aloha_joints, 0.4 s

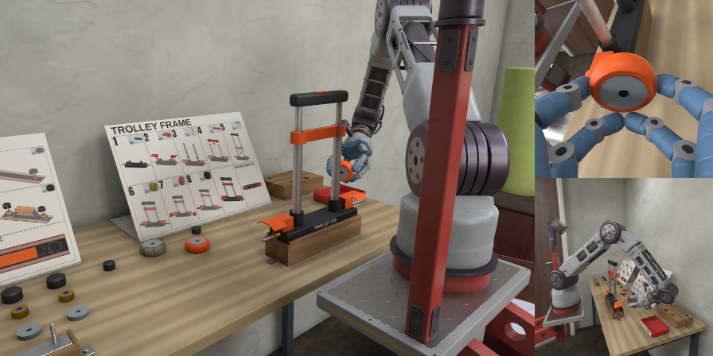R joints 41 48 94 22 95 -53, 671 -197 124, -35 79 -50, 92 21 -32, 51, tips 18 -34 147, 18 34 147, -18 7 141, -18 -7 141. Torso joints 343. Base. Camera 14 660 426, 72 -63 -28, -66 -75 0
[0.714, 0.829, 1.646, 0.376, 1.662, -0.924, 0.41, 0.018, -0.034, 0.147, 0.018, 0.034, 0.147, -0.018, 0.007, 0.141, -0.018, -0.007, 0.141, 0.343, 0.000, 0.000, 0.000]

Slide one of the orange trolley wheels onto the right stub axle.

[0.947, 0.955, 1.753, 0.510, 1.558, -1.291, 0.29, 0.018, -0.018, 0.144, 0.018, 0.010, 0.141, -0.018, 0.008, 0.141, -0.018, -0.008, 0.141, 0.343, 0.000, 0.000, 0.000]
